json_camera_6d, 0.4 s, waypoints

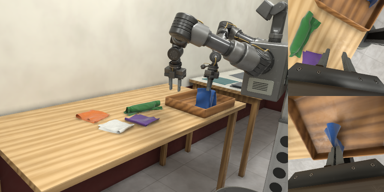R 417 -45 1707, -16 97 19, 66 -4 75, 3. L 174 -43 1485, 4 89 45, 86 20 -47, 39. Base. Camera 1346, 7 -96 -28
{"right": {"position": [0.417, -0.045, 1.707], "rotation": [-0.731, -0.242, 0.638, 0.665, -0.039, 0.746], "gripper": 0.003}, "left": {"position": [0.174, -0.043, 1.485], "rotation": [0.506, -0.403, 0.762, 0.862, 0.198, -0.468], "gripper": 0.039}, "base": [0.000, 0.000, 0.000]}

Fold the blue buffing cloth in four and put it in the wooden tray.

{"right": {"position": [0.441, -0.037, 1.737], "rotation": [-0.731, -0.242, 0.638, 0.653, 0.023, 0.757], "gripper": 0.000}, "left": {"position": [0.174, -0.043, 1.485], "rotation": [0.506, -0.403, 0.763, 0.862, 0.198, -0.468], "gripper": 0.039}, "base": [0.000, 0.000, 0.000]}
